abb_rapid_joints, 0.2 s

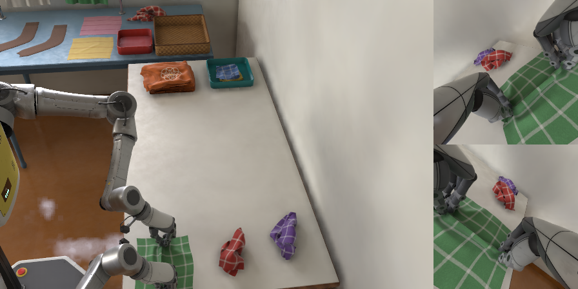R joints 38 67 -66 125 23 -65 78, 574 -273 16, 0 0 -100, 100 3 0, 0, tips 17 39 134, 25 53 135, 7 52 135, -11 51 131. L joints 79 21 -99 104 34 -74 108, 581 -108 17, -1 0 -100, -99 15 1, 0, tips 17 -42 135, 21 -56 136, 5 -53 136, -11 -52 132. Torso joints 676. Base. Camera 611 -1007 1288, 12 73 -68, 99 -14 2
T_ROB_R: MoveAbsJ [37.8,66.7,-65.7,124.7,23.3,-64.7,77.6], vmax, fine, tool0;
T_ROB_R: g_MoveTo 0.0;
T_ROB_R: Set_thumb [16.7,39.2,134.4];
T_ROB_R: Set_index [25.0,53.3,135.4];
T_ROB_R: Set_middle [6.9,52.1,135.5];
T_ROB_R: Set_ring [-11.3,51.4,130.9];
T_ROB_L: MoveAbsJ [78.7,21.0,-98.7,104.4,34.4,-74.2,107.8], vmax, fine, tool0;
T_ROB_L: g_MoveTo 0.0;
T_ROB_L: Set_thumb [17.0,-41.8,135.4];
T_ROB_L: Set_index [21.3,-55.6,136.0];
T_ROB_L: Set_middle [5.3,-52.8,136.1];
T_ROB_L: Set_ring [-11.4,-51.8,131.7];
Set_torso [676.3];
Set_base [0.0,0.0,0.0];

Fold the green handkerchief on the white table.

T_ROB_R: MoveAbsJ [38.1,67.3,-65.3,125.6,24.1,-65.1,77.4], vmax, fine, tool0;
T_ROB_R: Set_thumb [19.5,64.4,124.8];
T_ROB_R: Set_index [21.4,40.0,129.4];
T_ROB_R: Set_middle [5.9,44.3,131.6];
T_ROB_L: MoveAbsJ [79.2,21.5,-98.2,105.2,35.0,-74.9,107.7], vmax, fine, tool0;
T_ROB_L: Set_thumb [20.7,-69.6,123.8];
T_ROB_L: Set_index [21.2,-38.2,128.7];
T_ROB_L: Set_middle [5.4,-45.2,132.2];
T_ROB_L: Set_ring [-11.4,-52.5,131.7];
Set_base [0.0,-0.2,0.0];
